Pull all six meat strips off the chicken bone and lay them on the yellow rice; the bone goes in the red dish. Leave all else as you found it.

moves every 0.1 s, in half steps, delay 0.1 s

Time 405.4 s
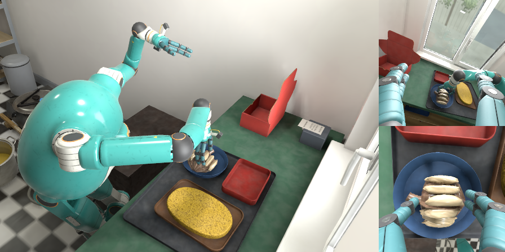C539 R530733491515598485458493410090t500446646i512553647m488553647e500666429 L498645559582517445453465419126t500575645i512426647m488426647e430700621

Rt500514500i500489500m500489500
Rt500512500i500488500m500489500
Ri500490500m500490500
Rt500493500i500495500m500501500
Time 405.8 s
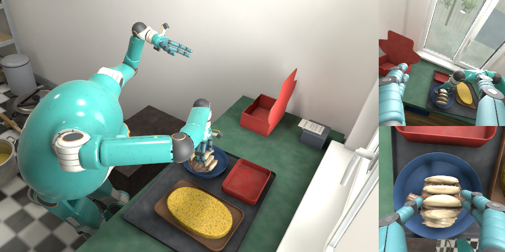C539 R530733491515598486458493410073t500454646i512542647m488546647e500666429 L498645559582517445453465419126t500575645i512426647m488426647e430700621

Rt500496500i500500499m500499500
Rt500498500i500501500m500498500
Rt500503500i500498500m500495500
hold
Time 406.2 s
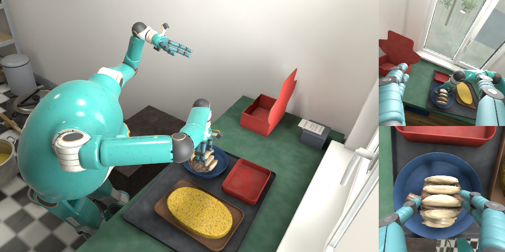C539 R530733491515598486458493410075t500451646i512541647m488545647e500666429 L498645559582517445453465419126t500575645i512426647m488426647e430700621

Rt500505499i500498500m500500499
Rt500503500i500499500m500498500
Ri500499500m500498500
Rt500499500i500499500m500498500
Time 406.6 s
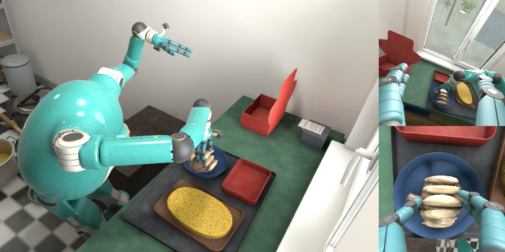C539 R530733491515598486458493410072t500453646i512539647m488546646e500666429 L498645559582517445453465419126t500575645i512426647m488426647e430700621

Rt500498500i500501500m500500501
Rt500497500i500503500m500501500
Rt500496500i500505500m500503500
Rt500496500i500505500m500503500
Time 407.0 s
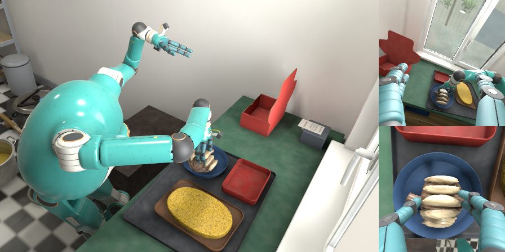C539 R530733491515598485458493410075t500450646i512540647m488546647e500666429 L498645559582517445453465419126t500575645i512426647m488426647e430700621

Rt500499500i500508500m500503500
Rt500501500
Ri500505500
hold
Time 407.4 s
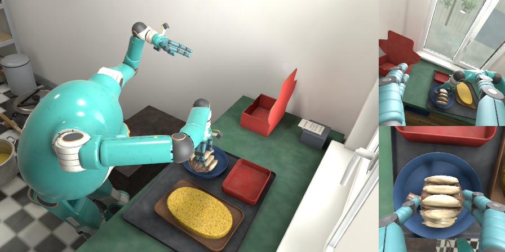C539 R530733491515598485458493410082t500449646i512548647m488549647e500666429 L498645559582517445453465419126t500575645i512426647m488426647e430700621

hold
R499502502497498501500
R499502502495498502500t500505500i500496500m500496500
Rt500506500i500495500
Rt500501500m500496500
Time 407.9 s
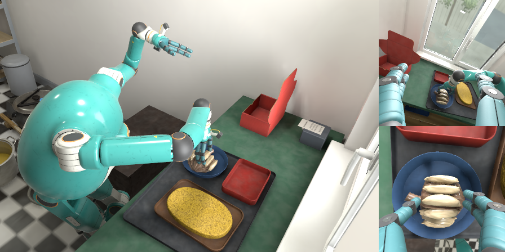C539 R530733492515598484459491409082t500450646i512549647m488549647e500666430 L498645559582517445453465419126t500575645i512426647m488426647e430700621

Ri500495500m500495500
Ri500495500
Ri500495500m500495500
Rt500504500i500499500m500499500
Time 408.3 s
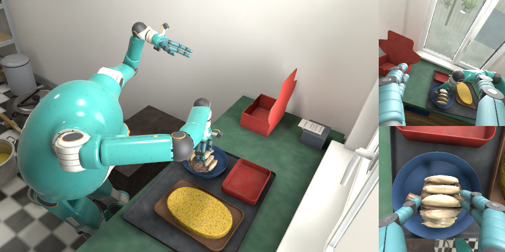C539 R530733492514598483459491409076t500450646i512543647m488544647e500666431 L498645559582517445453465419126t500575645i512426647m488426647e430700621

hold
Rt500506500i500499500m500498500
hold
Rm500496500
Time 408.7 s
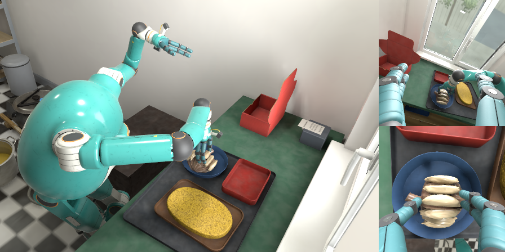C539 R530733492515598483459491409073t500452646i512540647m488545647e500666431 L498645559582517445453465419126t500575645i512426647m488426647e430700621

hold
hold
R500496500
R501492498
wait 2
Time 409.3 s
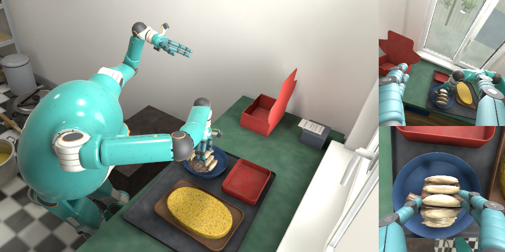C539 R530732491515598483459491409072t500453646i512540647m488545647e500666430 L498645559582517445453465419126t500575645i512426647m488426647e430700621

hold
R500482500
R502464496
R503460477497502497500
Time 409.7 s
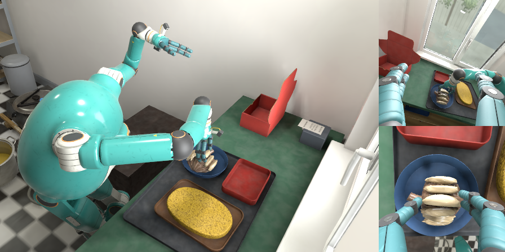C539 R530729491515598483459491409072t500453646i512540647m488545647e500665430 L498645559582517445453465419126t500575645i512426647m488426647e430700621

R504468451496504494500
R509482425493508490500
R510496408492510488500
R511502402490510487500
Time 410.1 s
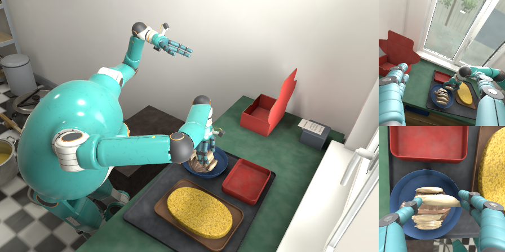C539 R532724479519596479454490412072t500453646i512540647m488545647e499660422 L498645559582517445453465419126t500575645i512426647m488426647e430700621

R512502400490510487500
R512502400490510487500
R512502400490510487500
R511502402490510487500e478490436
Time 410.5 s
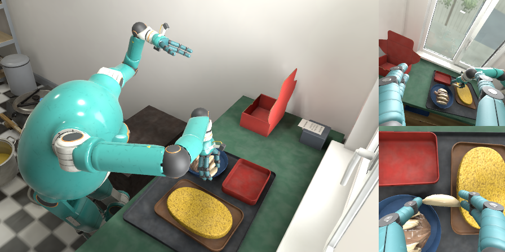C539 R534724457527592471447489416072t500453646i512540647m488545647e497658405 L498645559582517445453465419126t500575645i512426647m488426647e430700621

R512502400490510487500e474486436
R513502403490510487500
R511504402490510487500
R512504400490510487500
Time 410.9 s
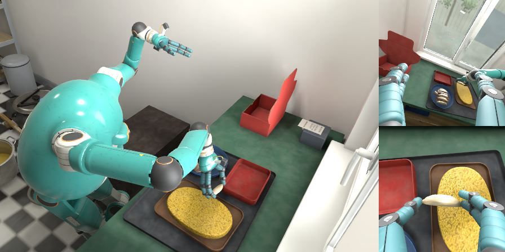C539 R537724435534586463440490421072t500453646i512540647m488545647e491656391 L498645559582517445453465419126t500575645i512426647m488426647e430700621

R511504402490510487500
R510512413490510487500
R508522427492508488500
R505534454
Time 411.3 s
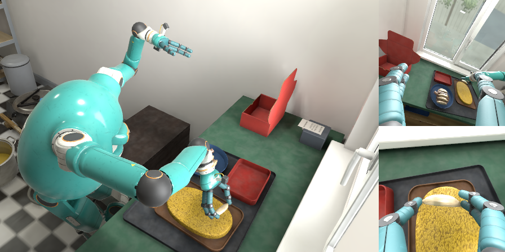C539 R539726414539580455433491426072t500453646i512540647m488545647e484657379 L498645559582517445453465419126t500575645i512426647m488426647e430700621

R503540484e500514496
R502540496498500499500
R501534503t500503500
R499520502t500501500m500499500
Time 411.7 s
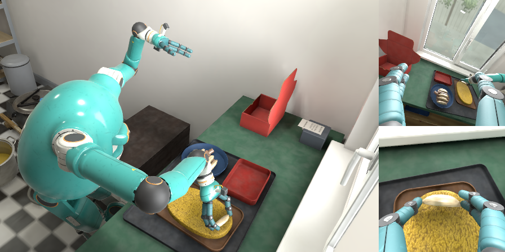C539 R540734410540579453432491427072t500453646i512540647m488545647e483661376 L498645559582517445453465419126t500575645i512426647m488426647e430700621

Rt500499500i500501500m500501500
Rt500498500i500503500m500502500
Rt500496500i500504500m500504500
Rt500495500i500505500m500505500
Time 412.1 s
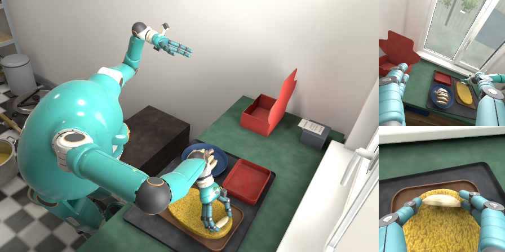C539 R540736410540579453432491427075t500452646i512541647m488546647e484662377 L498645559582517445453465419126t500575645i512426647m488426647e430700621

Rt500490500i500512500m500508500
Rt500490499m500506500
Rt500496500
Rt500501500
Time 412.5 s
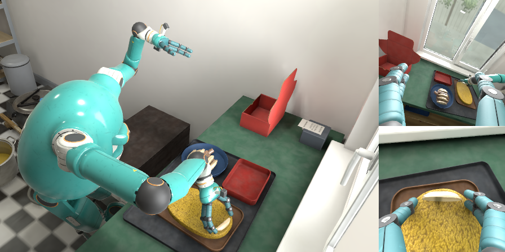C539 R540736410540579453432491427093t500442646i512552647m488553647e484662377 L498645559582517445453465419126t500575645i512426647m488426647e430700621

Rt500503500
hold
Rt500501500
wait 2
R500482500
R499462502
R498446519500498500500
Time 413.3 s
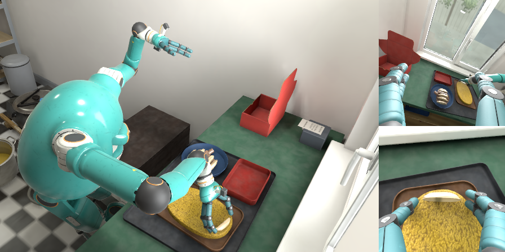C539 R540733410540579453432491427092t500445646i512554647m488554647e484661377 L498645559582517445453465419126t500575645i512426647m488426647e430700621

R497446540500494500500i500501500
R496464568500490500500
R494484592498488499500t500499500m500501500e536492557
R494494598498488499500i500501500e539492570
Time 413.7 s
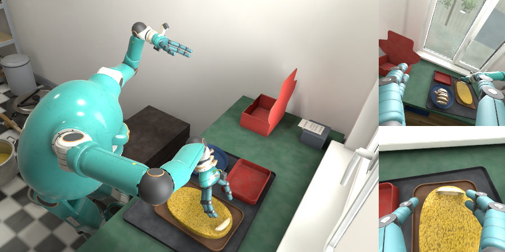C539 R539724422543579456436491423092t500445646i512554647m488554647e485657380 L498645559582517445453465419126t500575645i512426647m488426647e430700621

R493494600498488499500t500499500m500502500e536498571
R492494597498486499500t500499500i500501500e532502571
R490496601499486502500t500499500i500501500
R493494600500486500500t500499500
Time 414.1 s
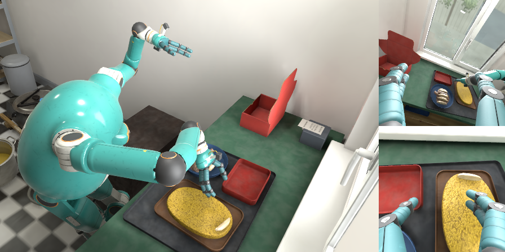C539 R538723444548578459445490417094t500444646i512555647m488555647e493656396 L498645559582517445453465419126t500575645i512426647m488426647e430700621

R493496600498486499500t500499500i500502500
R494496598498486499500t500499500
R493494600500486500500t500498500m500501500
R492494597500486500500t500499500
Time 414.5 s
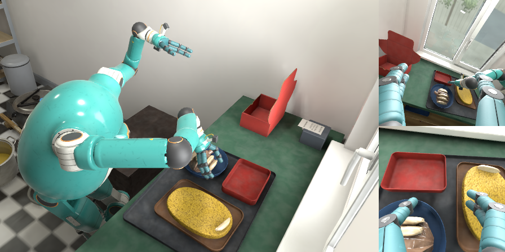C539 R536722466552577463453489412096t500443646i512556647m488556647e498657414 L498645559582517445453465419126t500575645i512426647m488426647e430700621

R492496597498486499500t500499500i500501500m500502500
R493500591498486499500
R496506579500488500500
R499518548
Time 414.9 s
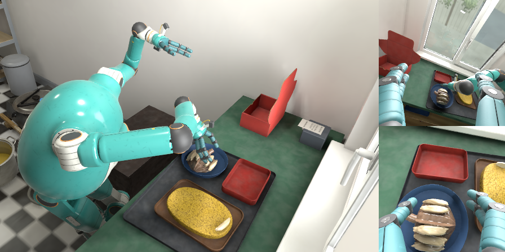C539 R535722488556577468463488408098t500442646i512557647m488557647e499659435 L498645559582517445453465419126t500575645i512426647m488426647e430700621

R501532518501496498500
R502536501
R502530496
R502518496
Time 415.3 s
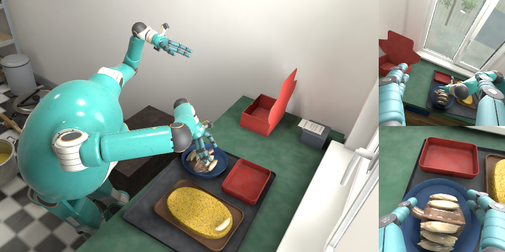C539 R535728490557576469465488407098t500442646i512557647m488557647e499662437 L498645559582517445453465419126t500575645i512426647m488426647e430700621

hold
hold
R500510496499502502500t500502500i500498500m500498500
R498520490499504502500t500504500i500499500m500499500
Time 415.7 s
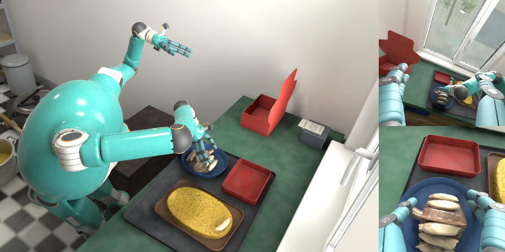C539 R535729490557576469465489407098t500442646i512557647m488557647e499664437 L498645559582517445453465419126t500575645i512426647m488426647e430700621

R498528490500504500500t500503500i500498500m500498500
R498528495500504500500i500499500m500499500
R499526497t500502500i500498500
R500520500t500499500i500500499
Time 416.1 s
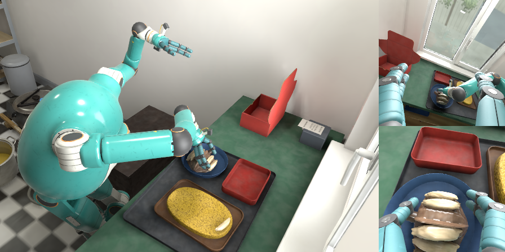C539 R535735488555577467462488408093t500445646i512555647m488556647e499667437 L498645559582517445453465419126t500575645i512426647m488426647e430700621

R500512500t500502500i500498500m500498500
Rt500499500i500499500m500500499
Rt500503500i500498500m500498500
Rt500501500m500499500
Rt500503500i500497500m500498500
Rt500505500i500493500m500493500
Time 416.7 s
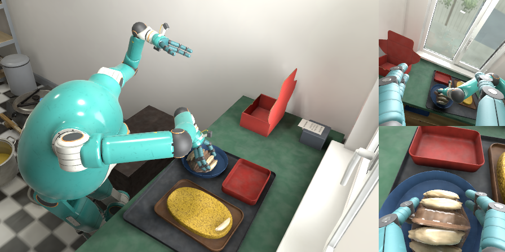C539 R535737488555577467462488408090t500447646i512553647m488554647e499668437 L498645559582517445453465419126t500575645i512426647m488426647e430700621

Rt500510500i500488500m500488500
Rt500502500i500488500m500488500
Rt500498500i500501500m500500501
Rt500499500i500503500m500499500
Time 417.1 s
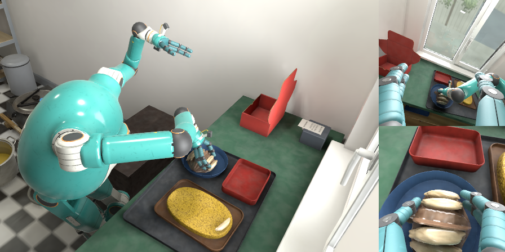C539 R535737488555577467462488408078t500449646i512542647m488548647e499668437 L498645559582517445453465419126t500575645i512426647m488426647e430700621

Rt500504500i500501500m500498500
Rt500505500m500496500
Rm500496500
Rt500504500i500498500m500495500
R500496500
R500482500
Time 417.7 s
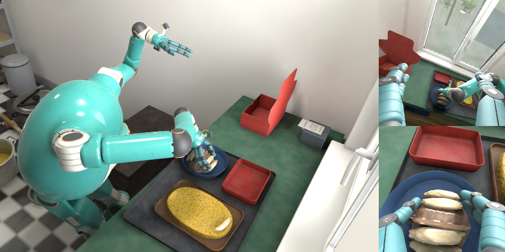C539 R535737488555577467462488408079t500450646i512543647m488549647e499668437 L498645559582517445453465419126t500575645i512426647m488426647e430700621

R500466500
R499454497
R500448489500502500500
R501456463500506500500
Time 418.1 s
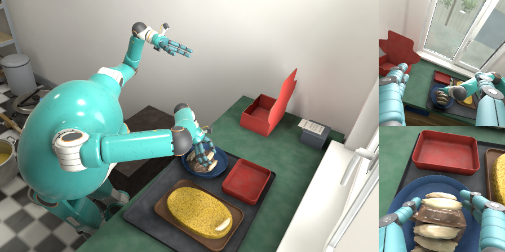C539 R535729488555577467462488408078t500450646i512543647m488549647e499663435 L498645559582517445453465419126t500575645i512426647m488426647e430700621

R501470433500510500500e501470444
R500486410501512498500
R500496402501514498500
R500502402500514500500
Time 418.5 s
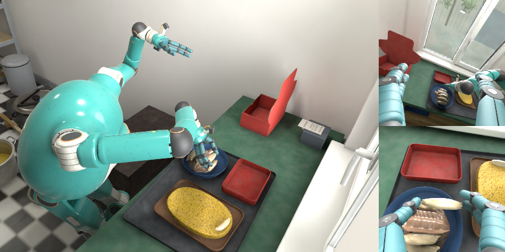C539 R535724475554576464456489411078t500450646i512543647m488549647e499658424 L498645559582517445453465419126t500575645i512426647m488426647e430700621

R501502400500514500500
R501502400500514500500
R499502399500516500500
R500502397500516500500
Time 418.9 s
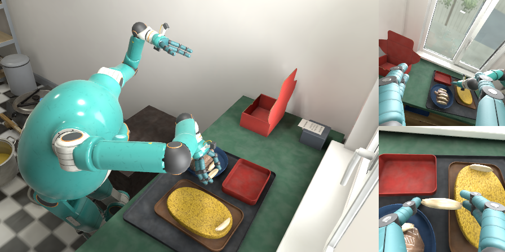C539 R535724450549577459446490417078t500450646i512543647m488549647e495657402 L498645559582517445453465419126t500575645i512426647m488426647e430700621

R502502398500514500500
R501502400501514498500e465490425
R500502402501514498500e463492431
R500510412500512500500e465498441
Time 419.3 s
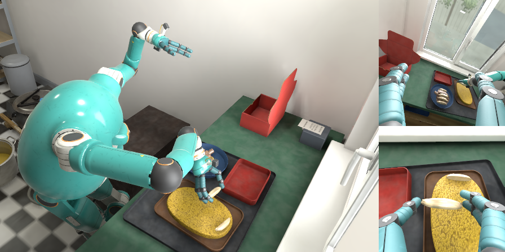C539 R534725430546577455438491422078t500450646i512543647m488549647e490656388 L498645559582517445453465419126t500575645i512426647m488426647e430700621

R500520426500512500500
R501532454
R500544480
R502540496
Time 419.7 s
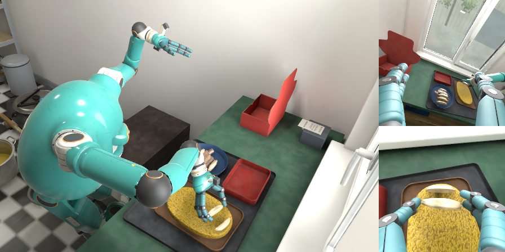C539 R534729414542577452432491427078t500450646i512543647m488549647e484658378 L498645559582517445453465419126t500575645i512426647m488426647e430700621

R499536502t500503500m500496500
R499520502t500501500m500499500
R500506500t500499500i500501500m500501500
Rt500497500i500503500m500502500
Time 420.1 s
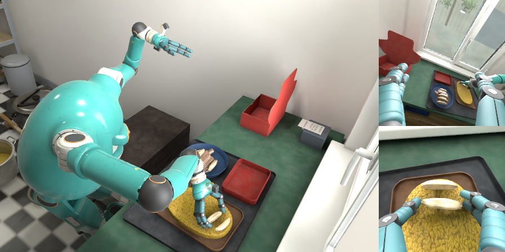C539 R534736414542577451432491427079t500450645i512543647m488549647e485662379 L498645559582517445453465419126t500575645i512426647m488426647e430700621

Rt500496500i500504500m500503500
Rt500495500i500505500m500504500
Rt500493500i500509500m500504500
Rt500493500m500502500
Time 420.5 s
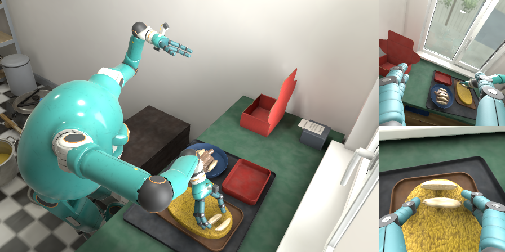C539 R534736414542577452432491427085t500448646i512547647m488553647e485662378 L498645559582517445453465419126t500575645i512426647m488426647e430700621

hold
Rt500496499
hold
Rt500497499i500501500
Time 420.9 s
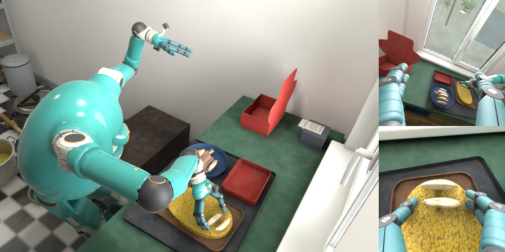C539 R534736414542577452432491427093t500443645i512553647m488554647e485662378 L498645559582517445453465419126t500575645i512426647m488426647e430700621

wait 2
Rt500499500
R500498500
R500482500t500500501
R501460503t500501501
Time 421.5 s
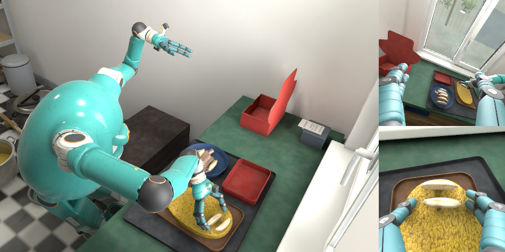C539 R534736414542577452432491427095t500442645i512554647m488554647e485662378 L498645559582517445453465419126t500575645i512426647m488426647e430700621

R501446522500498500500t500503501
R500446548498496499500t500502500i500501500m500501500
R502464575496492498500e530480555
R502484595496490498500e540494572
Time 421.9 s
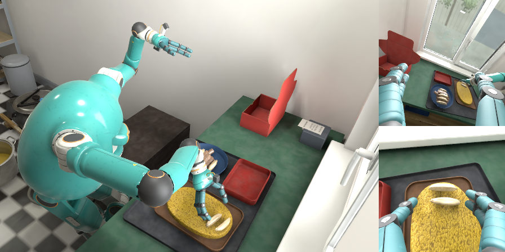C539 R534726419543576452433491426093t500443646i512554647m488554647e486657381 L498645559582517445453465419126t500575645i512426647m488426647e430700621

R502494604498490499500i500501500e541502584
R501496606498490499500t500499500i500502500m500501500e537502589
R502494604497490497500
R502494604497490497500m500502500
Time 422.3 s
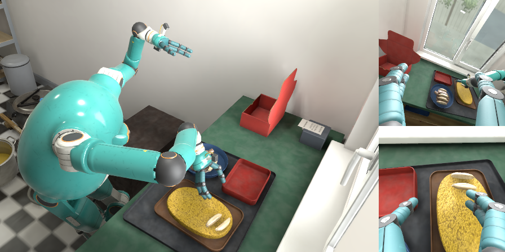C539 R535723441548575454439490421094t500444646i512555647m488555647e494656398 L498645559582517445453465419126t500575645i512426647m488426647e430700621

R503496602499490497500
R502496604499488497500t500499500i500501500e512494597
R500494603496488498500
R502494604496490498500t500499500i500501500m500501500
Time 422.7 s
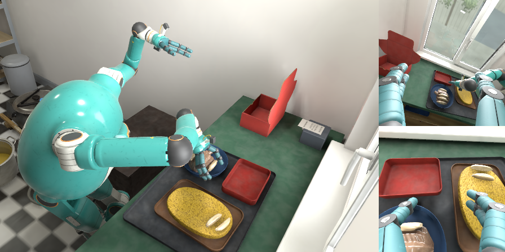C539 R536722464553573456445490417096t500443646i512556647m488556647e499657419 L498645559582517445453465419126t500575645i512426647m488426647e430700621

R502498595499490497500i500501500
R502502584499490497500
R505516553
R505532522501496498500
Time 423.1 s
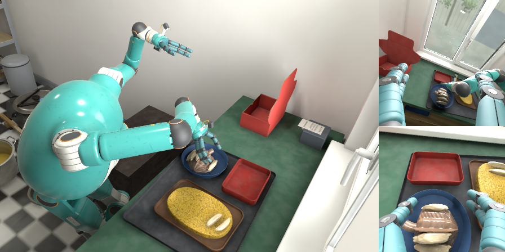C539 R537722487557571459452488413098t500442646i512557647m488557647e498659440 L498645559582517445453465419126t500575645i512426647m488426647e430700621

R505536502
R504530495
R502518496
hold
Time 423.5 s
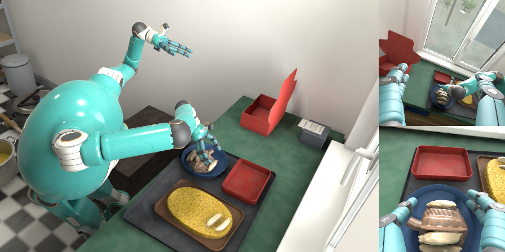C539 R538729487558571459452489413098t500442646i512557647m488557647e498663441 L498645559582517445453465419126t500575645i512426647m488426647e430700621

R500502500
hold
hold
hold
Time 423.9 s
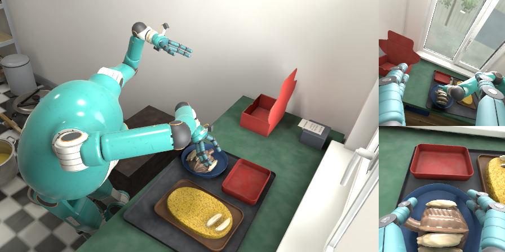C539 R538729487558571460453489413098t500442646i512557647m488557647e498663441 L498645559582517445453465419126t500575645i512426647m488426647e430700621

R502514496
R503528493500498500500t500501500m500501500
R503538493499496502500t500504500i500498500m500498500
R503540493500496500500t500501500i500499500m500499500
